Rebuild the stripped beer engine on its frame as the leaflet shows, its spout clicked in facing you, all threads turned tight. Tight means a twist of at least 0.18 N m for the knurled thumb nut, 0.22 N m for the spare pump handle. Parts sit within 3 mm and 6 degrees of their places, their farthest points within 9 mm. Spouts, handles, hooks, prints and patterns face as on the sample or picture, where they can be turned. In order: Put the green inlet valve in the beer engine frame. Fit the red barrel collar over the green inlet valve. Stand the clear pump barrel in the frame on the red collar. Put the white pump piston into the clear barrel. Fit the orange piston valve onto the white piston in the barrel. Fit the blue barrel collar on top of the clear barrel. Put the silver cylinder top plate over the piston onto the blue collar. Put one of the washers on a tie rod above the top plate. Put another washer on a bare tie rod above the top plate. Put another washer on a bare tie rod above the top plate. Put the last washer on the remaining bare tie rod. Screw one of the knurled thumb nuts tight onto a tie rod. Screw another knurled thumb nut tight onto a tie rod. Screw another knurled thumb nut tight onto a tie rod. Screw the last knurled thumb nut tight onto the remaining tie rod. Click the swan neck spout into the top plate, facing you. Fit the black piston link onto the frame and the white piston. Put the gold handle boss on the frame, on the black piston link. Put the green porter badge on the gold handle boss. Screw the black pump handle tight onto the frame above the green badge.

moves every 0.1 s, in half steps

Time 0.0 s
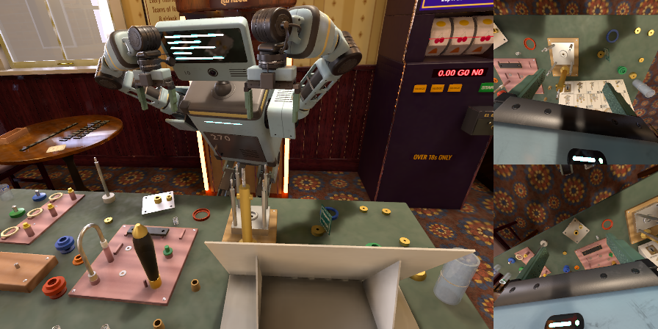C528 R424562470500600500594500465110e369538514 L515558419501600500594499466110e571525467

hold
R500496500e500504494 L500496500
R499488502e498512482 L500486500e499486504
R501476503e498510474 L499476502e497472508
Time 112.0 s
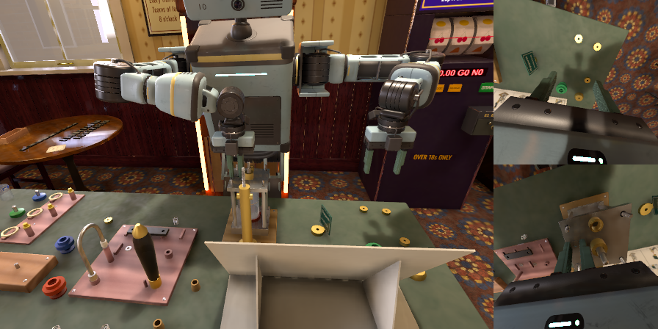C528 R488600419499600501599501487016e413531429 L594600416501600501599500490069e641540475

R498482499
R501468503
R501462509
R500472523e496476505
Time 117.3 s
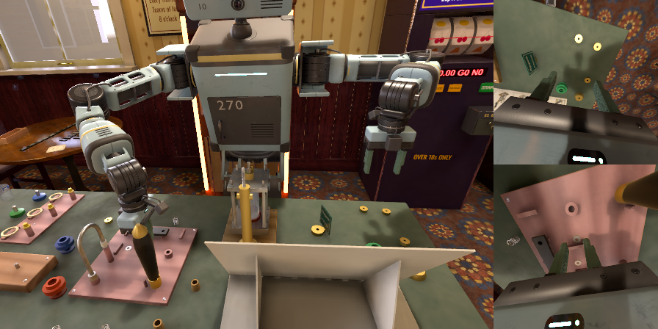C528 R424635389500600501488501401029e382549445 L594600416501600501599500490069e641540475

hold
hold
R500510500
R500524500e506504496
R497536501500502500500
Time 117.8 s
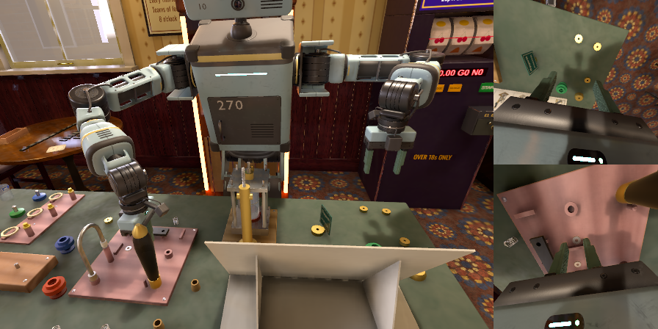C528 R424637389500600501488501401029e382550445 L594600416501600501599499490069e641540475

R498540499
R500534500
R500522500
R500512500
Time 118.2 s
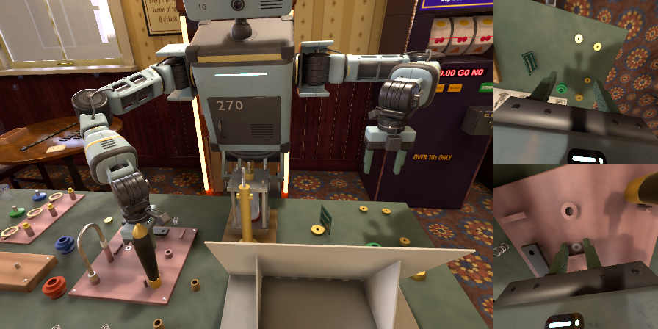C528 R424644389500600500487500401028e384554444 L594600416501600501599500490069e641540475

hold
hold
hold
R499506502500500500471
hold
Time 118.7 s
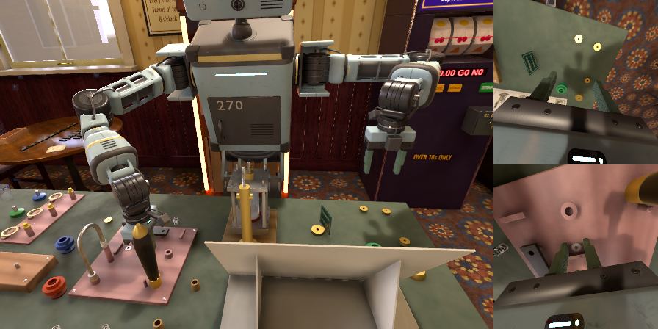C528 R424644389500600500487500401025e384554444 L594600416501600501599500490069e641540475

hold
hold
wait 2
R498494499
R500480500
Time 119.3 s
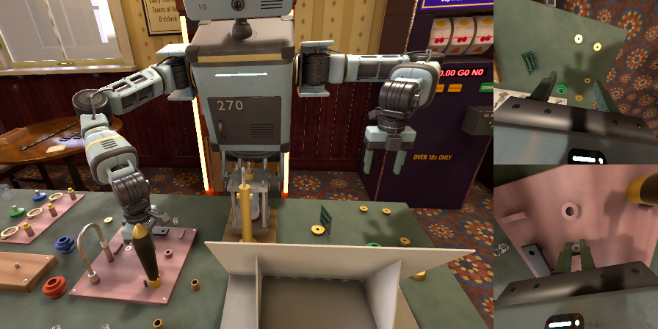C528 R424644389500600500488500401016e384553444 L594600416501600501599500490069e641540475

R507454498498496499500
R520436503500490500500
R542428508500478500500
R565430514500464500500
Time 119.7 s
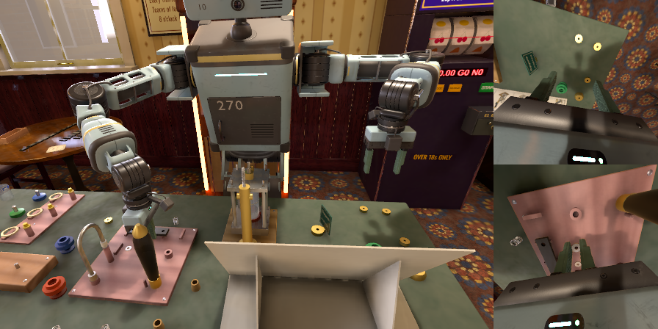C528 R428631390500600500496500400016e382547444 L594600416501600501599500490069e641540475

R583432516500456500500
R593432517500450500500
R595430518500448500500e545460469
R595432520502450501500
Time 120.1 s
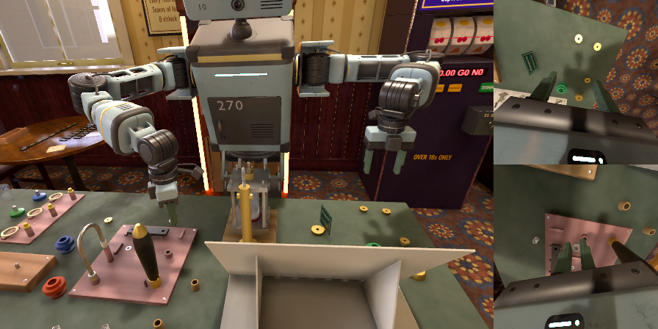C528 R448616394500600499533499405016e389539439 L594600416501600501599499490069e641540475

R595432518502450501500
R595434518500448500500
R597434520500448500500
R597434520500448500500
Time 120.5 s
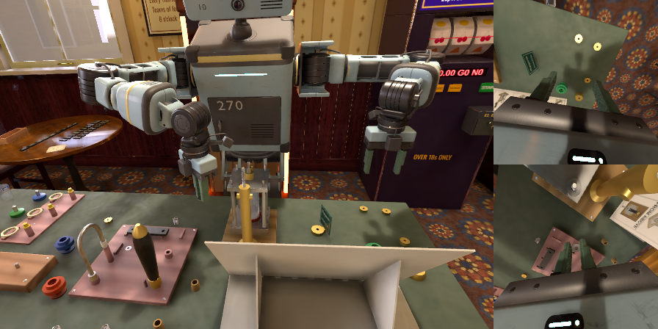C528 R469601398499600500566500425016e402532433 L594600416501600501599499490069e641540475

R597436518500448500500
R597442518500448500500
R599464519500448500500
R597488518500448500500e583494486
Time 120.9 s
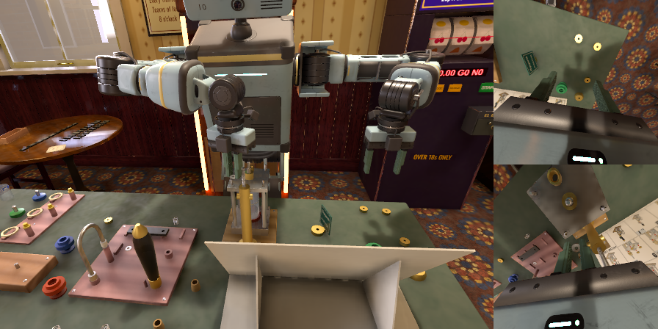C528 R491589402499600500590501457016e419528428 L594600416501600501599499490069e641540475

R585508516501454498500
R569518513501462498500
R547520510500476500500
R527512507500486500500
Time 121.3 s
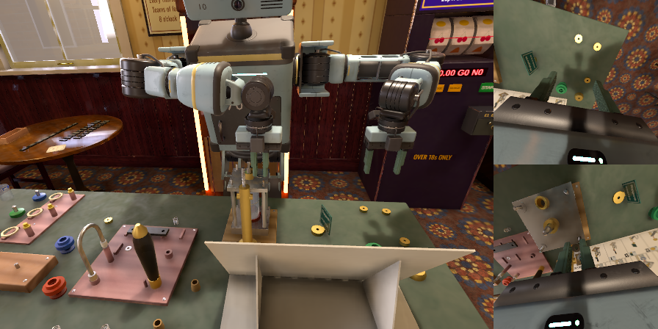C528 R506592405499600500599501485016e433530427 L594600416501600501599499490069e641540475

R511506504
hold
R501500498500500500500
hold
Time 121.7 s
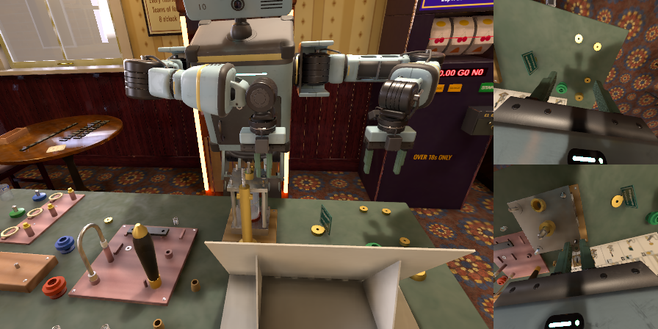C528 R508593405499600500599501488016e434530426 L594600416501600501599499490069e641540475

R500500500
hold
R496506501
R496514501
R496518499
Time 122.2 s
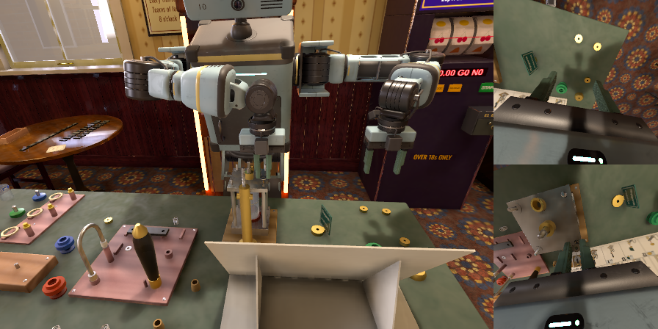C528 R507594405499600500599501488016e434531426 L594600416501600501599500490069e641540475

R498516499
R500510500
hold
hold
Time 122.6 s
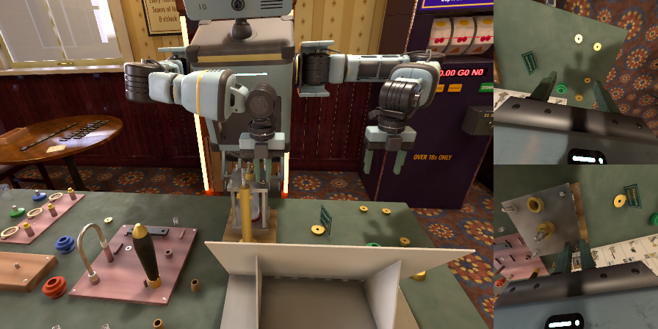C528 R507597405499600500599501488016e434532426 L594600416501600501599500490069e641540475

hold
R500506500
R500514500
R500516500
R500514500
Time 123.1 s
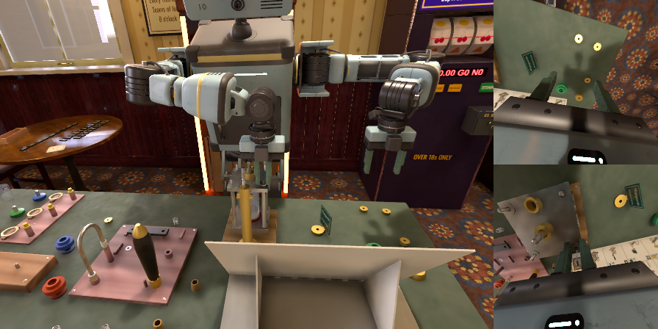C528 R507599405499600500599501488016e434533426 L594600416501600501599500490069e641540475

hold
R500502500500500500510
hold
hold
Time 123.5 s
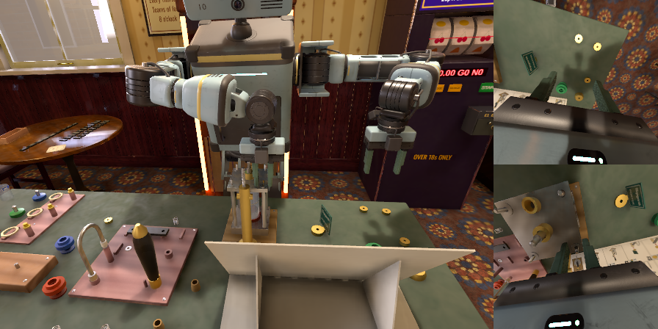C528 R507600405499600500599501488026e434534426 L594600416501600501599500490069e641540475

hold
hold
R500490500
R497478501
R494460500
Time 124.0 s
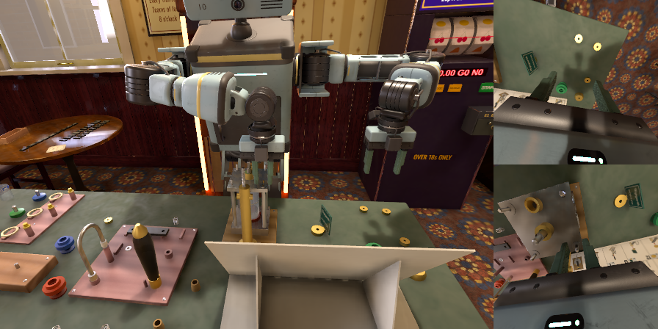C528 R507598405499600500599501488026e434533426 L594600416501600501599500490069e641540475

R486448497500504500503
R470456496500512500500
R451474494500518500500
R427494490500524500500
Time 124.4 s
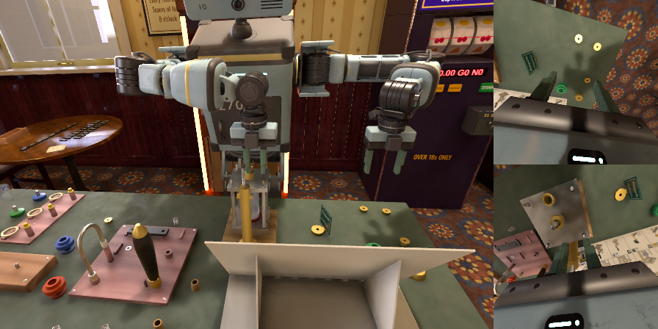C528 R500589405499600500598501480029e427528427 L594600416501600501599500490069e641540475

R406510489500532500500e420494513
R394520487500536500500
R392526488500538500500
R392538488500538500500
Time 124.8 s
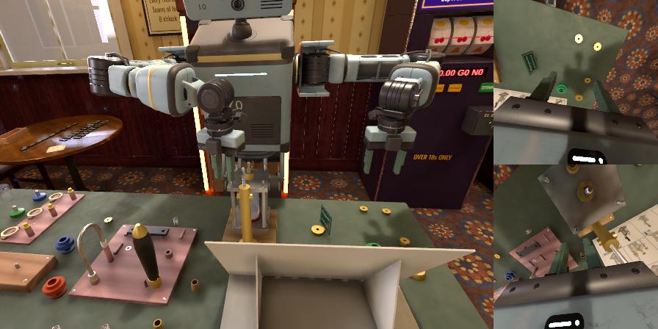C528 R478592402500600500589500455029e408528431 L594600416501600501599500490069e641540475

R394544487500536500500
R394548487502536501500
R396548488502536501500e430518537
R396548488500536500500e436516539
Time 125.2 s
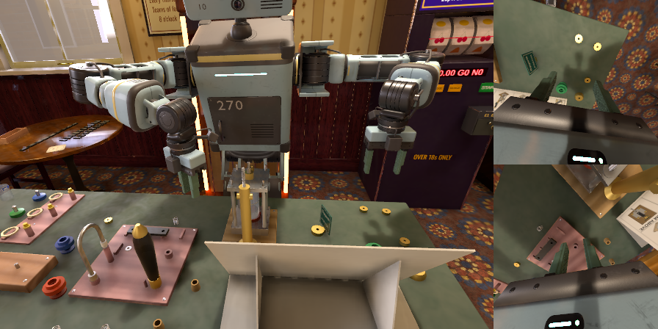C528 R455603399500600501573500432029e391533439 L594600416501600501599500490069e641540475

R396548490500538500500e440520541
R394550489500538500500e447522539
R394548487499536502500
R396548488499536502500
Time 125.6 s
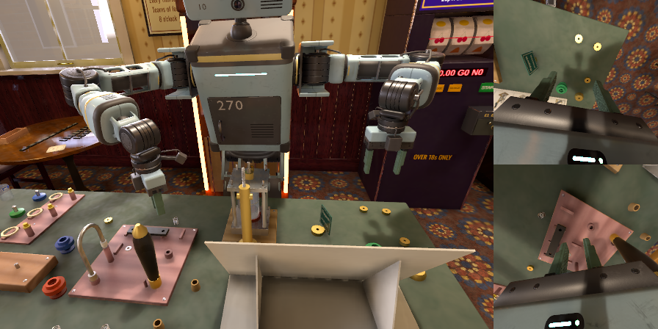C528 R432613397500600500551500414029e378538448 L594600416501600501599500490069e641540475

R398548488500536500500
R404550490500532500500
R418550491500528500500
R443556493500520500500
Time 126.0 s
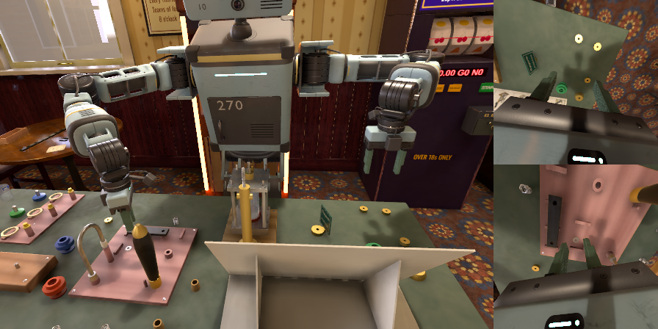C528 R412624395501600500528500404029e371544455 L594600416501600501599500490069e641540475

R467558497500512500500
R485546499
R496528499
R500512500
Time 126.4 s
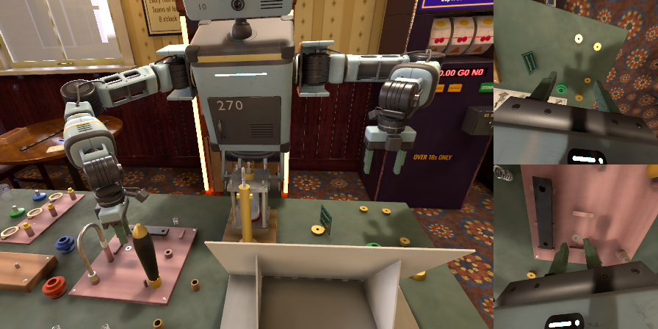C528 R407634394501600501523500403029e371548455 L594600416501600501599500490069e641540475

R500504500
hold
hold
R502510501
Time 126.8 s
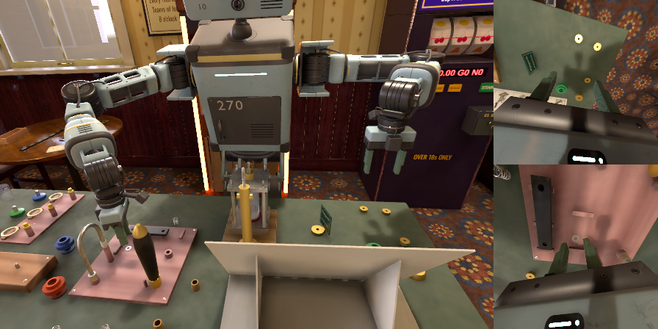C528 R407635394501600500523500403029e371549455 L594600416501600501599500490069e641540475

R502522501
R502536501500502500500e510510491
R502540501
R500534500
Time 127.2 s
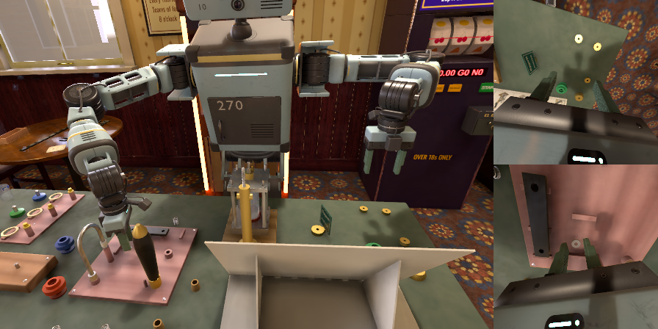C528 R407641394501600500522500402029e373551454 L594600416501600501599500490069e641540475

R499524502
hold
R500506500500500500471
hold
